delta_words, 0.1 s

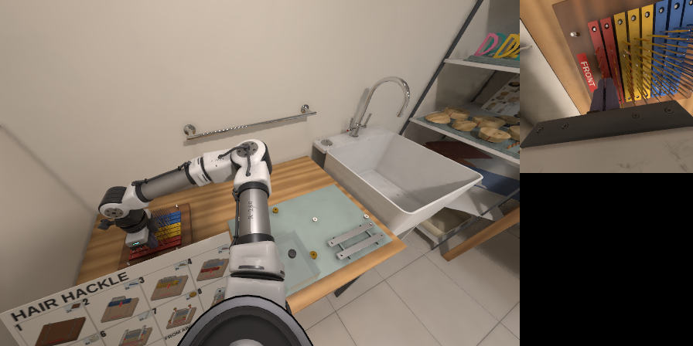R -367 577 286, 0 100 0, -34 0 94, 2. Base. Camera 1418, 0 66 75, 100 0 0

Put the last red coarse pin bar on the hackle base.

R down 1 tipaway 0 open 15 B500500500
